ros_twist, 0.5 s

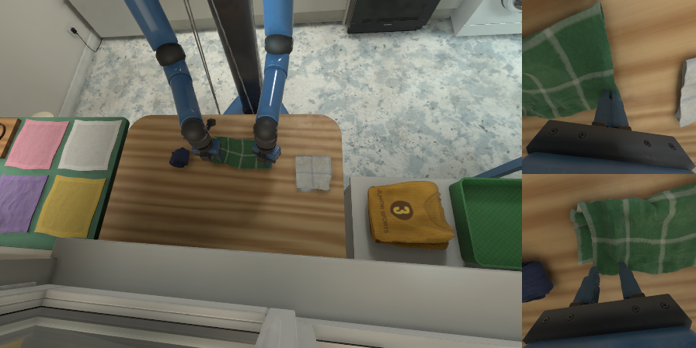R 470 -42 175, 0 0 -100, -1 100 0, 36. L 478 170 153, 12 -6 -99, 42 91 0, 4. Base. Camera 812 276 1028, -31 -14 -94, -8 99 -12

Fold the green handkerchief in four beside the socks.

right_twist: {linear: {x: 0.002, y: -0.001, z: -0.009}, angular: {x: 0.00, y: 0.00, z: 0.00}}
right_gripper: {position: 0.036}
left_twist: {linear: {x: 0.000, y: 0.000, z: 0.000}, angular: {x: 0.00, y: 0.00, z: 0.00}}
left_gripper: {position: 0.007}
cmd_vel: {linear: {x: 0.000, y: 0.000}, angular: {z: 0.000}}
